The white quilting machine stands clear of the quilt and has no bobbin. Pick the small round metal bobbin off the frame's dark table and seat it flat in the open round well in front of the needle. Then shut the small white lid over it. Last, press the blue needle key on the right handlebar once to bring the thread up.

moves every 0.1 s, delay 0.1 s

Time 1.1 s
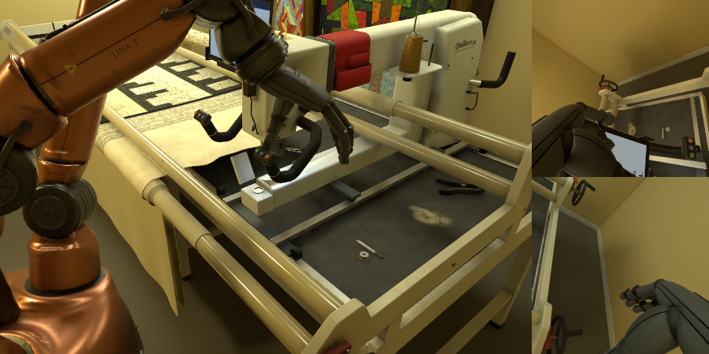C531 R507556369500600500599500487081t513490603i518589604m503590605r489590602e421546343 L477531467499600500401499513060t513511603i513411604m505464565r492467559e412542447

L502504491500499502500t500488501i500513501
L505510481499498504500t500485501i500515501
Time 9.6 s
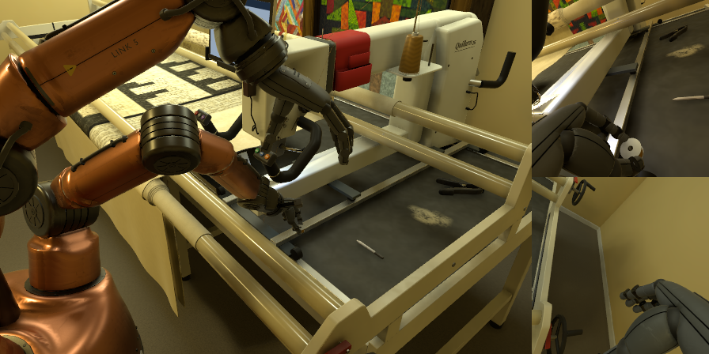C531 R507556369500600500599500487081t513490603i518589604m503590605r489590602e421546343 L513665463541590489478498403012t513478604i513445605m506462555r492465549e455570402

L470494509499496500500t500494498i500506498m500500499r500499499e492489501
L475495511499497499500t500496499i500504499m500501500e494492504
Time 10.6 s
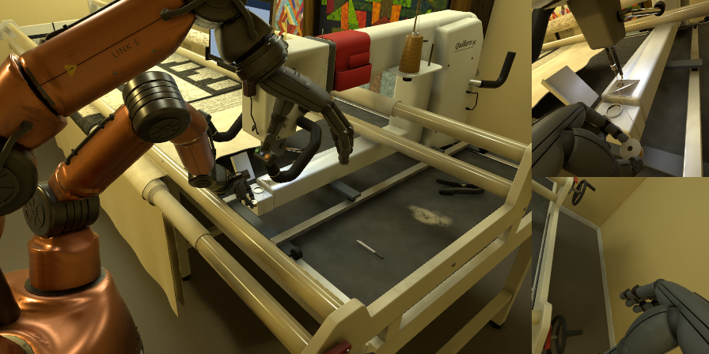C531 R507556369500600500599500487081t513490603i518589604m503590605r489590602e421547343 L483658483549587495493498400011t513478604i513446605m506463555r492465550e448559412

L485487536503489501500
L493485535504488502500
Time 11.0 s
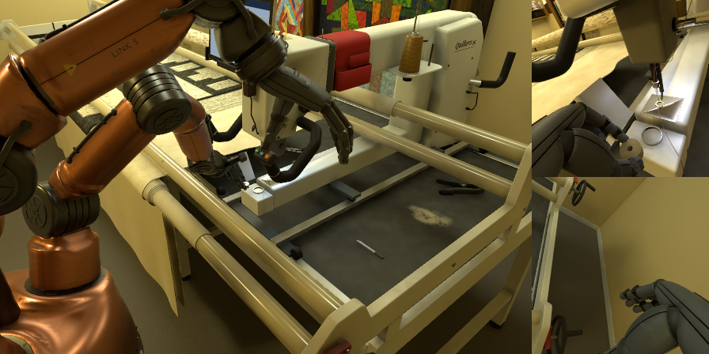C531 R507556369500600500599500487081t513490603i518589604m503590605r489590602e421546343 L477652498548588507509502400011t513478604i513446605m506463555r492465550e448558418

L502496506502497501500
hold
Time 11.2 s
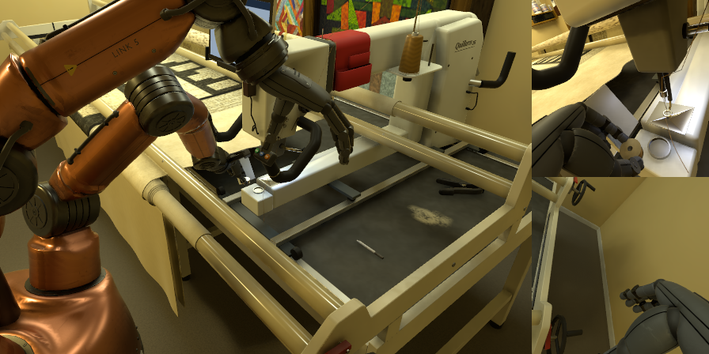C531 R507556369500600500599500487081t513490603i518589604m503590605r489590602e421546343 L478651501546588510513504401011t513478604i513446605m506463555r492465550e448559418

hold
L505501501500499502500
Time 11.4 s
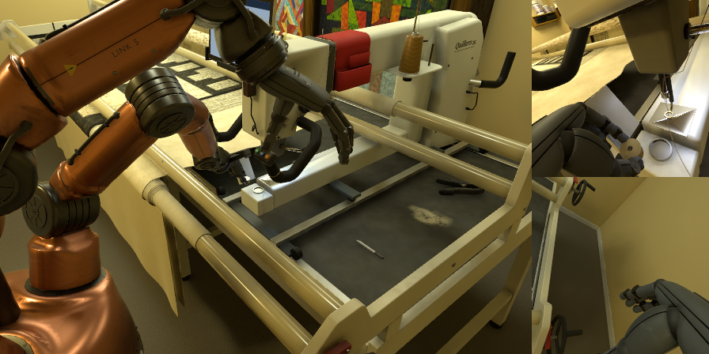C531 R507556369500600500599500487081t513490603i518589604m503590605r489590602e421546343 L478651501546588510513505401011t513478604i513446605m506463555r492465550e449559417

L510503502500499503500
L516506503499499505500
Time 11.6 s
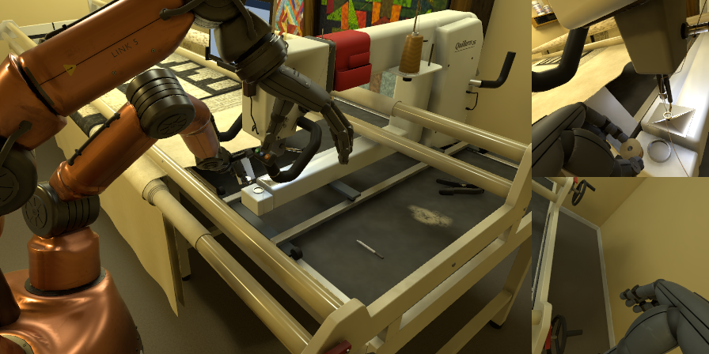C531 R507556369500600500599500487081t513490603i518589604m503590605r489590602e421546343 L479651501544589511514505401011t513478604i513446605m506463555r492465550e449560417

L520507504499498506500
L518509505499498506500
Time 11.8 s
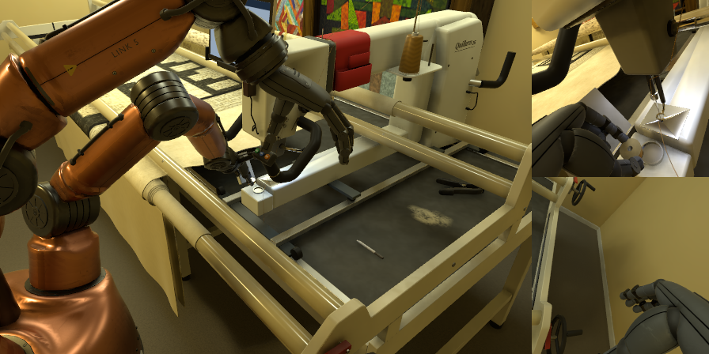C531 R507556369500600500599500487081t513490603i518589604m503590605r489590602e421546343 L483653502540591511514505401011t513478604i513446605m506463555r492465550e450561418

L513511505500499504500
L506512505500500502500
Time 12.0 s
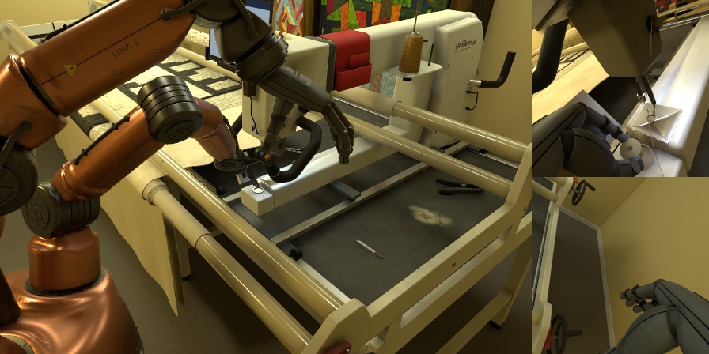C531 R507556369500600500599500487081t513490603i518589604m503590605r489590602e421546343 L486655503537592511516505401011t513478604i513446605m506463555r492465550e452563419

L500511505
L498509503
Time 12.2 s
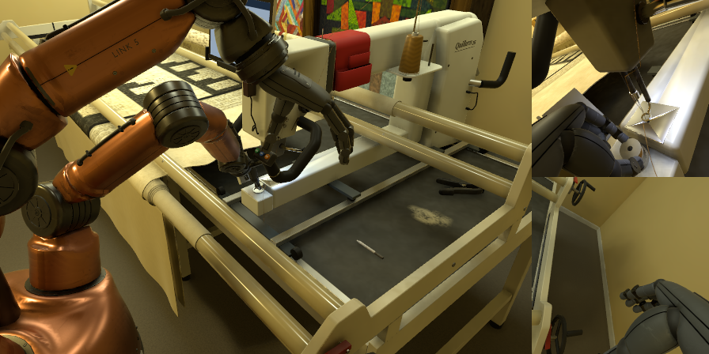C531 R507556369500600500599500487081t513490603i518589604m503590605r489590602e421546343 L487658505535593511516505401011t513478604i513446605m506463555r492465550e455566420

L499507501
L500505500
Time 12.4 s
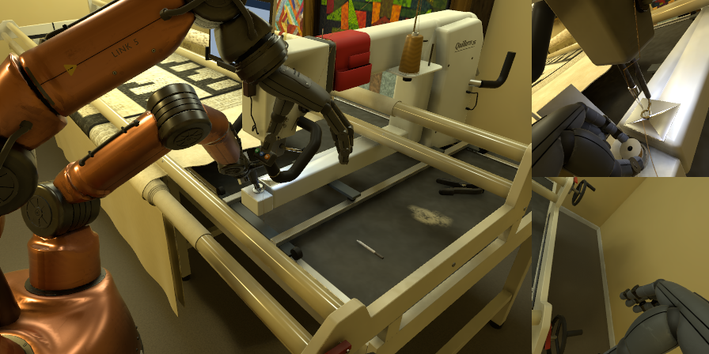C531 R507556369500600500599500487081t513490603i518589604m503590605r489590602e421546343 L487660505536593511516505401011t513478604i513446605m506463555r492465550e455567421

L500503500
hold
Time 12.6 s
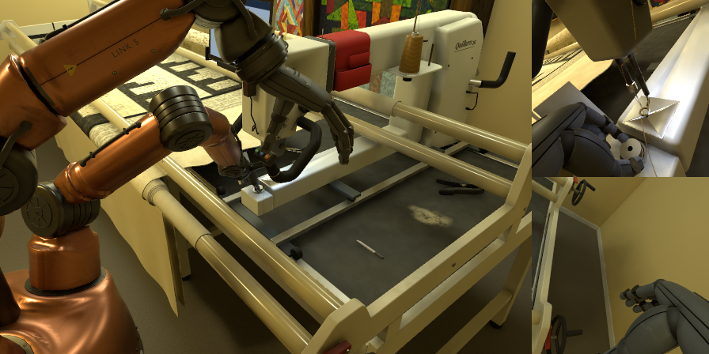C531 R507556369500600500599500487081t513490603i518589604m503590605r489590602e421546343 L487661505536593511516505401011t513478604i513446605m506463555r492465550e456568421

L500501500t500494499i501505499m500500501
hold
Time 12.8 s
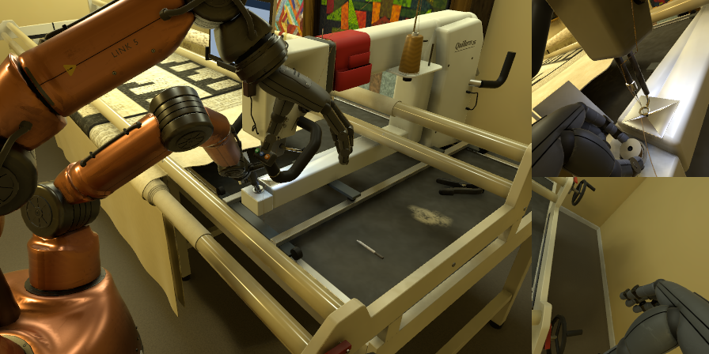C531 R507556369500600500599500487081t513490603i518589604m503590605r489590602e421546343 L487661505536593511516505401012t513478604i513446605m506463555r492465550e456568421

Lt500493499i501506499m500499500r500500499
Lt500495499i501505499m500500499
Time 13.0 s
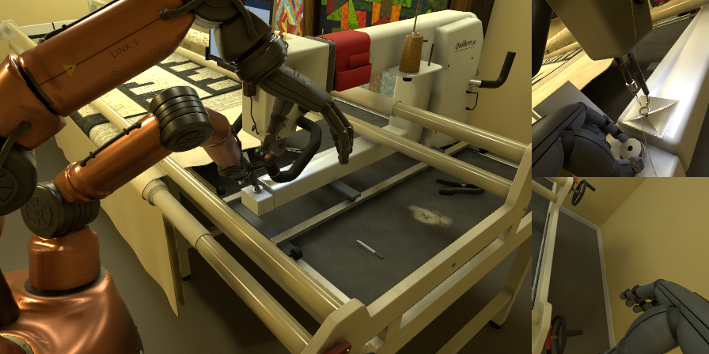C531 R507556369500600500599500487081t513490603i518589604m503590605r489590602e421546343 L487661505536593511516505401011t513478604i513445605m506463556r492465550e456568421

Lt500498500i500502500
Lt500501500i500499500m500501500r500500501
Lt500504500i500497500r500500501
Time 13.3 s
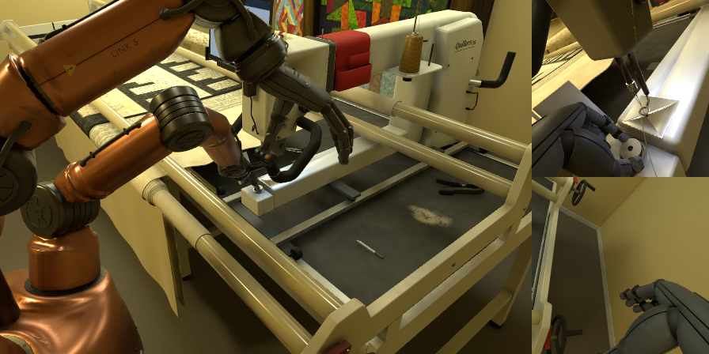C531 R507556369500600500599500487081t513490603i518589604m503590605r489590602e421546343 L487661505536593511516505401012t513478604i513445605m506463555r492465549e456568421

Lt500505500i500496500
hold
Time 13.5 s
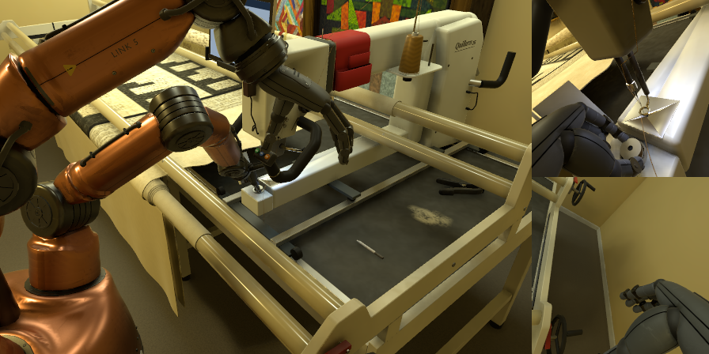C531 R507556369500600500599500487081t513490603i518589604m503590605r489590602e421546343 L487661505536593511516505401013t514479604i513443606m506464555r492465550e456568421

hold
L500500500t499504500
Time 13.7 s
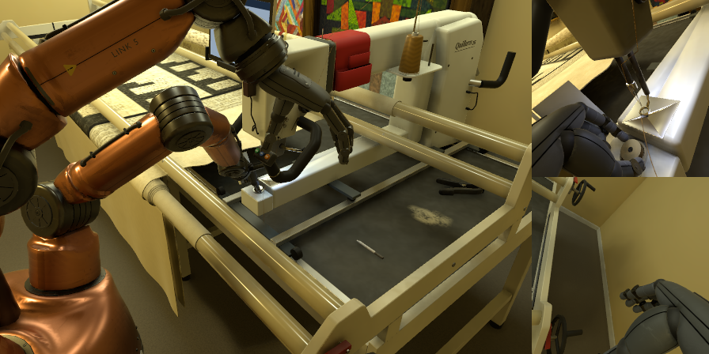C531 R507556369500600500599500487081t513490603i518589604m503590605r489590602e421546343 L487661505536593511516505401017t514482604i513441606m506464555r492465550e456569421

hold
hold
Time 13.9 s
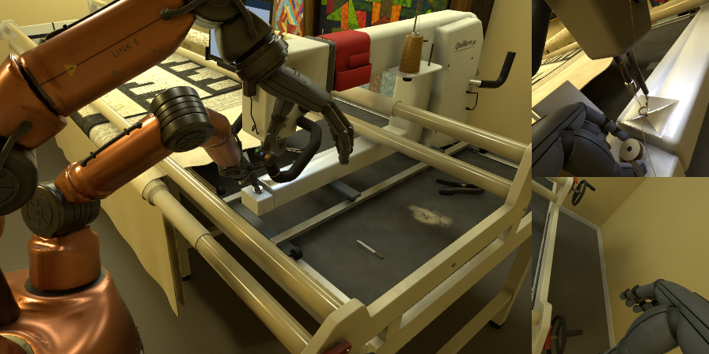C531 R507556369500600500599500487081t513490603i518589604m503590605r489590602e421546343 L487661505536593511516505401019t513484604i513441606m506464555r492465550e456569421

Lt500499500i500498499m500500501
Lm500500504r500501503
Li500498500m500500505r500501504
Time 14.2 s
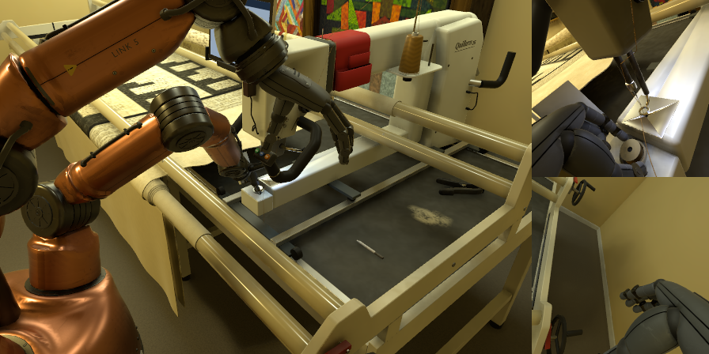C531 R507556369500600500599500487081t513490603i518589604m503590605r489590602e421546343 L487661505536593511516505401019t513484604i513440605m506464556r492465550e456569421

hold
hold
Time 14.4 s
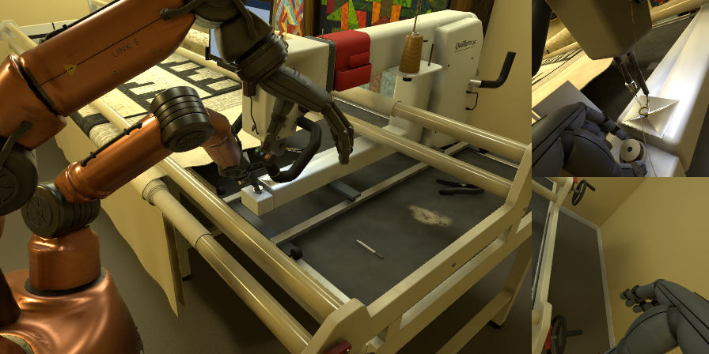C531 R507556369500600500599500487081t513490603i518589604m503590605r489590602e421546343 L487661505536593511516505401019t513483604i513439605m506464559r492466553e456569421

L498494499t500512500i500487500m500500502r500500501
L496486496t500519501i500481500r500500501
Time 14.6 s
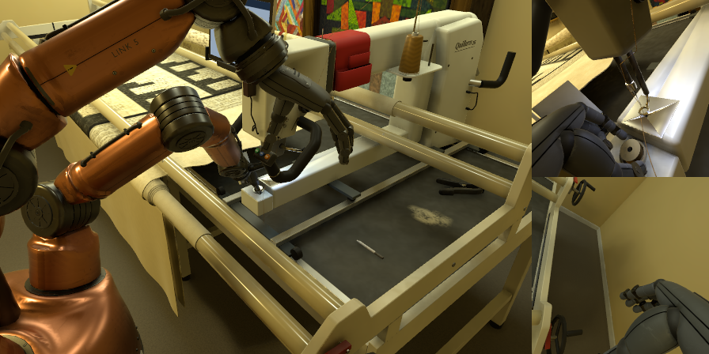C531 R507556369500600500599500487081t513490603i518589604m503590605r489590602e421546343 L487661505536593511516505401020t513483604i513438605m506464560r492466554e456569421

L490478491499504499500r500500501
L484474486499509497500r500500501
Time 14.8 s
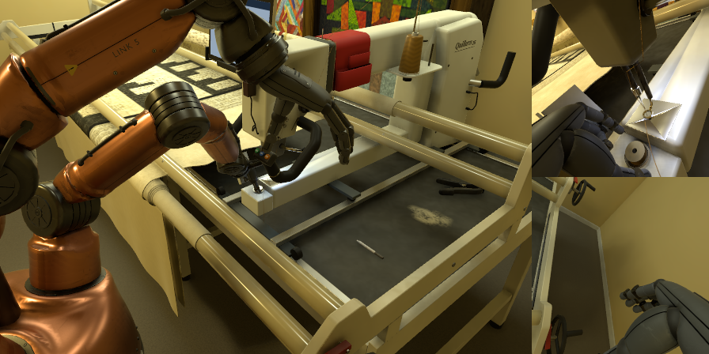C531 R507556369500600500599500487081t513490603i518589604m503590605r489590602e421546343 L486657504536593510515505401039t513496605i513425606m506464562r492466554e455566420

L481480483499512496500e475472498
L481489482498514496500e478478501
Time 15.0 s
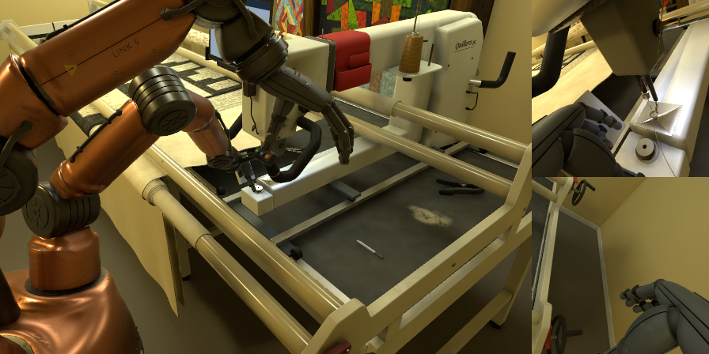C531 R507556369500600500599500487081t513490603i518589604m503590605r489590602e421546343 L482651500539592507507504400047t513502605i513420605m506464562r492466555e449559420

L481495483498514497500e480482507
L479498487498514497500e481485513
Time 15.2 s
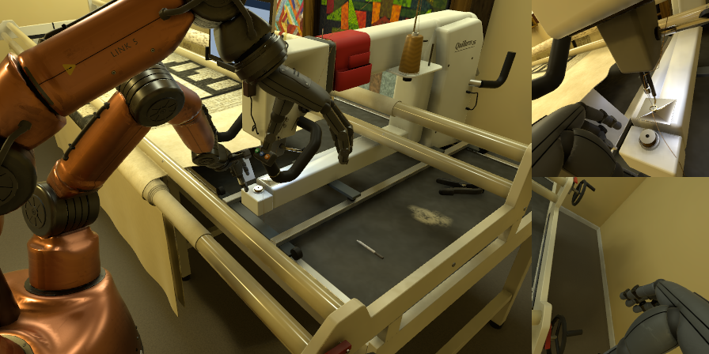C531 R507556369500600500599500487081t513490603i518589604m503590605r489590602e421546343 L477650495542591499494502400048t513502605i513420605m506464562r492466555e442553421

L474499495500513498500
L469501503502512500500
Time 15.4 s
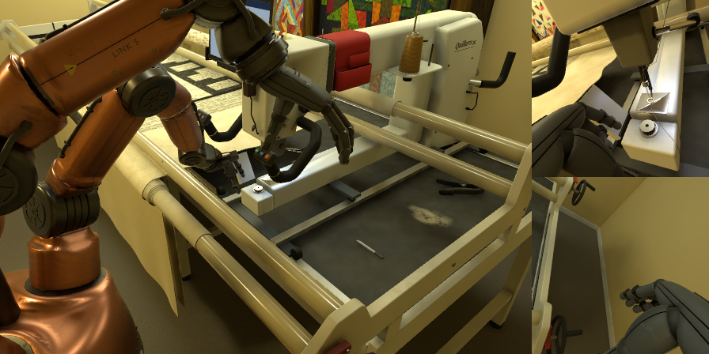C531 R507556369500600500599500487081t513490603i518589604m503590605r489590602e421546343 L474649493544590495486502401048t513502605i513420605m506464562r492466555e440551422

L473502510503508502500
L479502515504504502500
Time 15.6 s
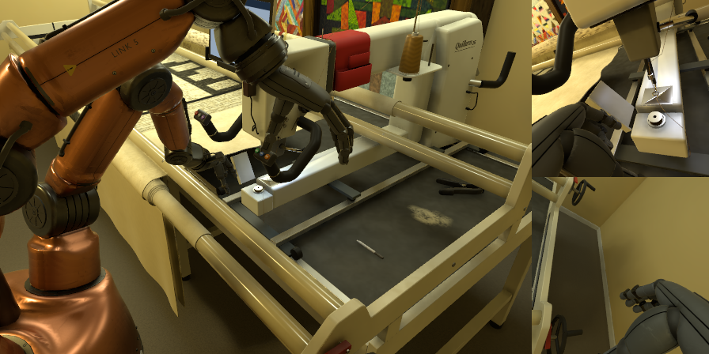C531 R507556369500600500599500487081t513490603i518589604m503590605r489590602e421546343 L467650495543590494478504403048t513502605i513420605m506464562r492466555e438550426

L481502521506504503500
L482502526508506503500e510512519
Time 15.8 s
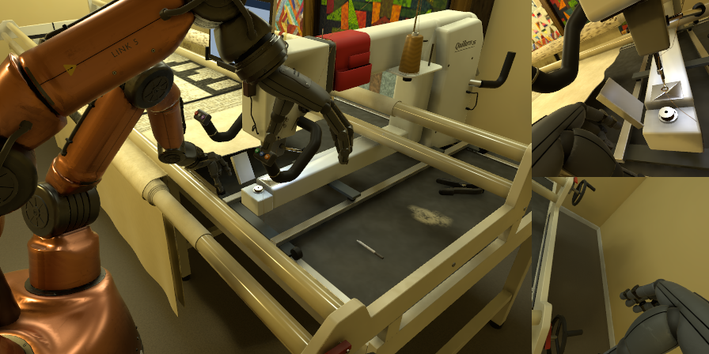C531 R507556369500600500599500487081t513490603i518589604m503590605r489590602e421546343 L462650500541591496474508404048t513502605i513420605m506464562r492466555e438551432

L490501526507508501500e509512521
L499499523506510500500
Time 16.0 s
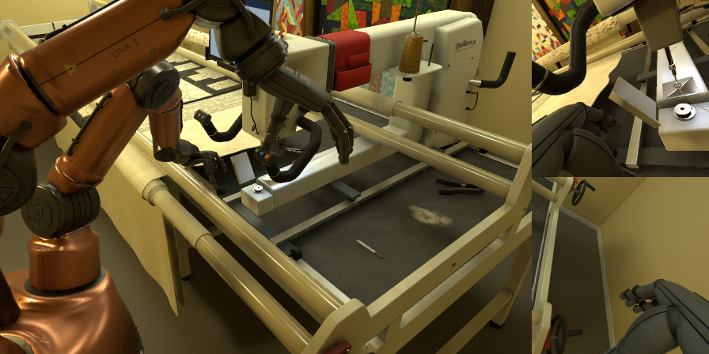C531 R507556369500600500599500487081t513490603i518589604m503590605r489590602e421546343 L459651504539592499470512405048t513502605i513420605m506464562r492466555e439552434

L508494516505511498500
L513490508504511498500
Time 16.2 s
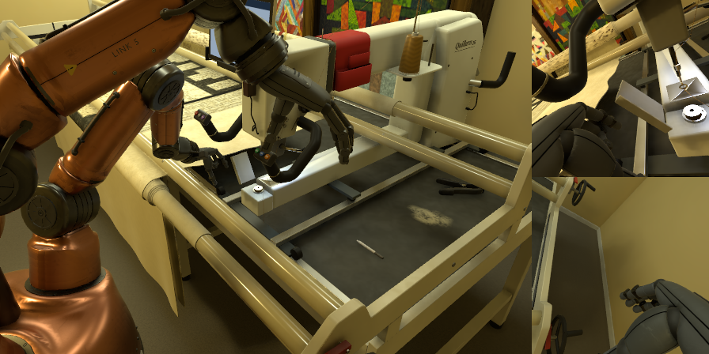C531 R507556369500600500599500487081t513490603i518589604m503590605r489590602e421546343 L461650509541591499461516410048t513502605i513420605m506464562r492466555e440555440

L514488498503507498500
L514487490501503499500
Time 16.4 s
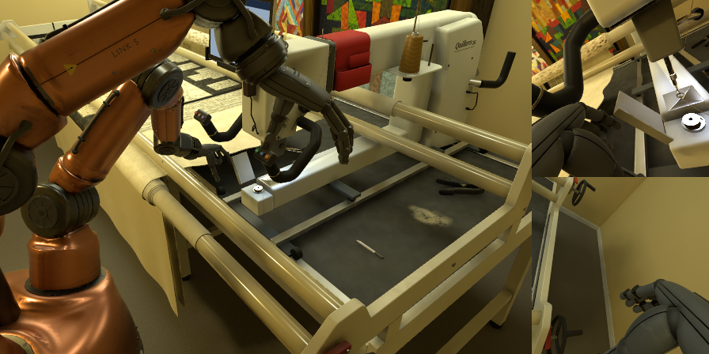C531 R507556369500600500599500487081t513490603i518589604m503590605r489590602e421546343 L463648510541591499456518412048t513502605i513420605m506464562r492466555e439555441

L513488484e496491481
L514491482
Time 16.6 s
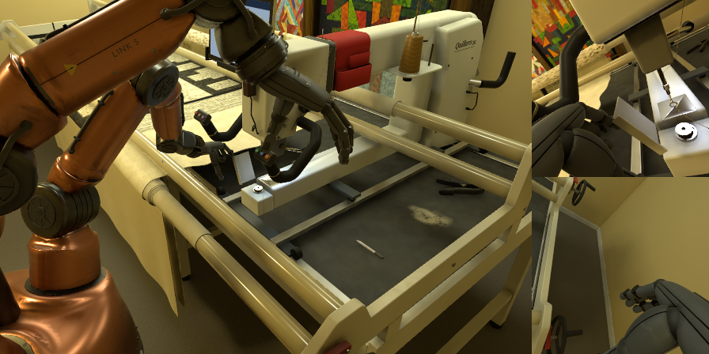C531 R507556369500600500599500487081t513490603i518589604m503590605r489590602e421546343 L466645507542591498455519413048t513502605i513420605m506464562r492466555e438553439

L515495480
L515498480
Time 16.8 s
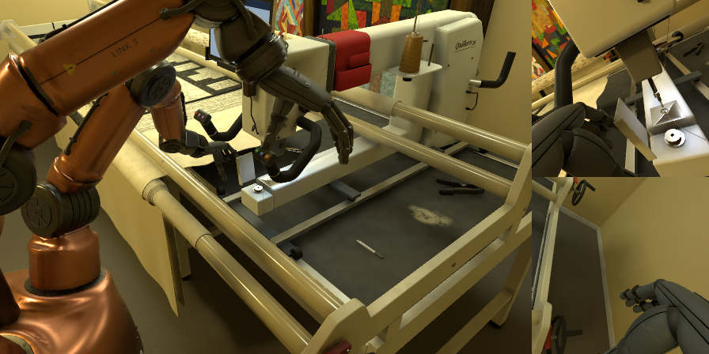C531 R507556369500600500599500487081t513490603i518589604m503590605r489590602e421546343 L469644503542591498455519413048t513502605i513420605m506464562r492466555e438551434

L516502480
L516506480
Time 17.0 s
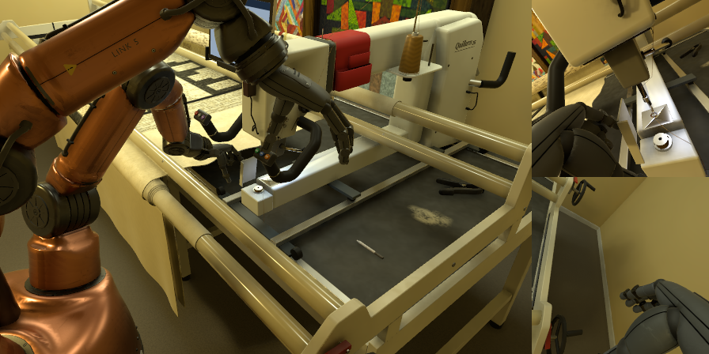C531 R507556369500600500599500487081t513490603i518589604m503590605r489590602e421546343 L473644498542591498455519413048t513502605i513420605m506464562r492466555e439551427

L514510481e515510482
L513513484e517513484
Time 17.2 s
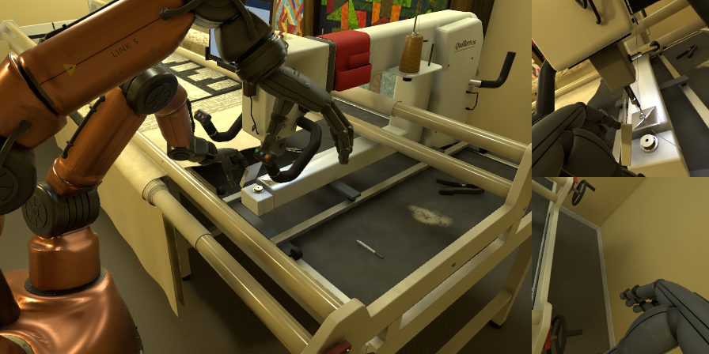C531 R507556369500600500599500487081t513490603i518589604m503590605r489590602e421546343 L476645494542591498455519413048t513502605i513420605m506464562r492466555e440552425

L511515486e517515488
L509517489e516516491
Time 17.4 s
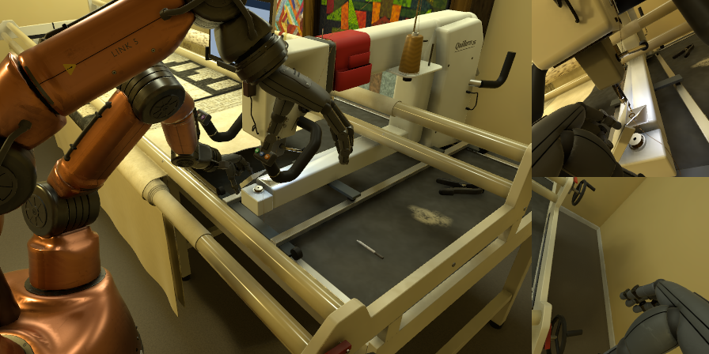C531 R507556369500600500599500487081t513490603i518589604m503590605r489590602e421546343 L479648491542591498455519413048t513502605i513420605m506464562r492466555e444554422

L507520491e517518494
L506521493e517519496
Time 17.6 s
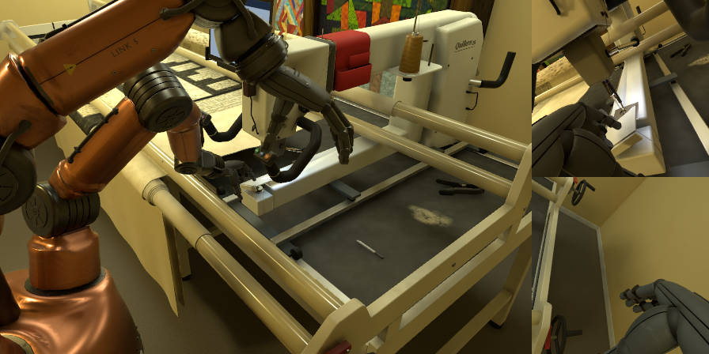C531 R507556369501600500599499487081t513490603i518589604m503590605r489590602e421546343 L480653489542591498455519413048t513502605i513420605m506464562r492466555e447558420

L504517495e514516497
L503512496
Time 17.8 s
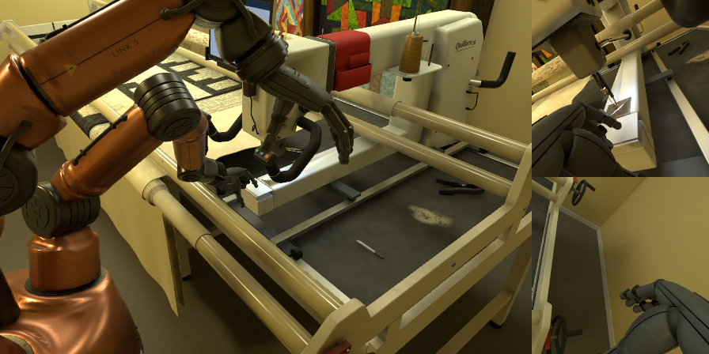C531 R507556369500600500599500487081t513490603i518589604m503590605r489590602e421546343 L482658487542591498455519413048t513502605i513420605m506464562r492466555e453564419

L501506498
hold
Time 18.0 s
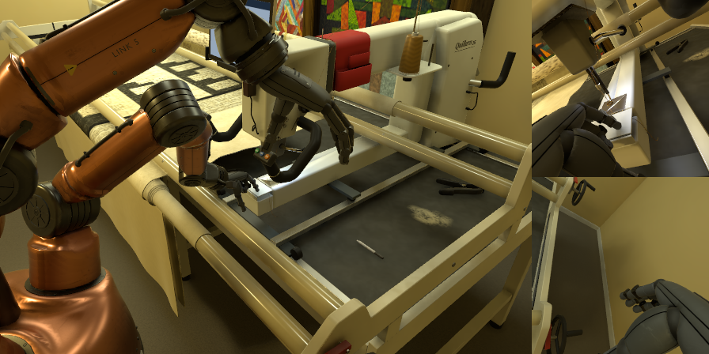C531 R507556369500600500599500487081t513490603i518589604m503590605r489590602e421546343 L482659487541591498455519413048t513502605i513420605m506464562r492466555e453565418

hold
hold
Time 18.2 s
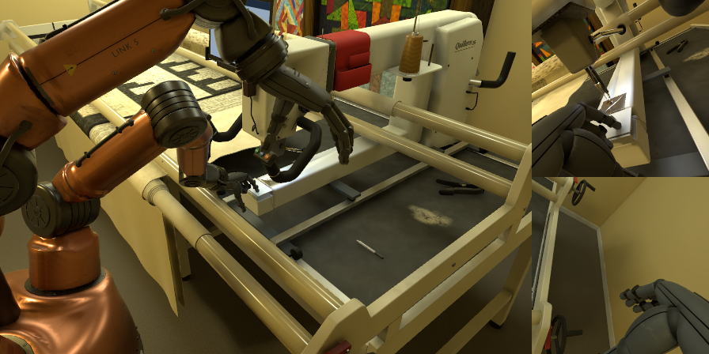C531 R507556369500600500599500487081t513490603i518589604m503590605r489590602e421546343 L482659487542591498455519413048t513502605i513420605m506464562r492466555e454565418

hold
hold
